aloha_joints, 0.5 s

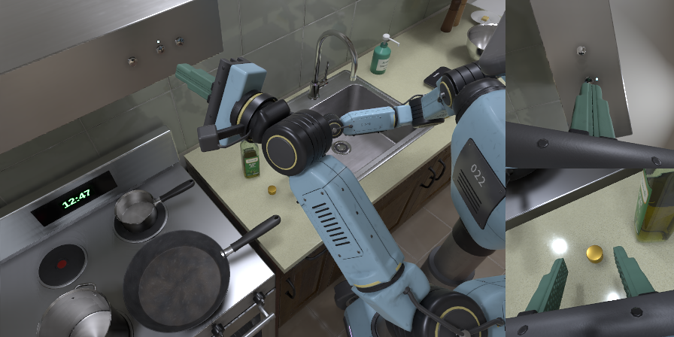R joints -20 35 11 102 -120 39 -32, 407 -406 110, 74 24 -63, 31 -95 0, 54. L joints 96 10 -55 69 -117 34 79, 634 -70 774, 68 -73 6, -36 -26 90, 0. Torso joints 553. Camera 571 405 1111, -4 -64 -77, -99 11 -4
[1.674, 0.180, -0.953, 1.200, -2.040, 0.595, 1.375, 0.00, -0.346, 0.612, 0.187, 1.779, -2.086, 0.689, -0.553, 0.50, 0.553]

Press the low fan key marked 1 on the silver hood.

[1.641, 0.287, -0.925, 1.357, -2.059, 0.646, 1.434, 0.68, -0.345, 0.612, 0.186, 1.777, -2.084, 0.689, -0.555, 0.50, 0.553]
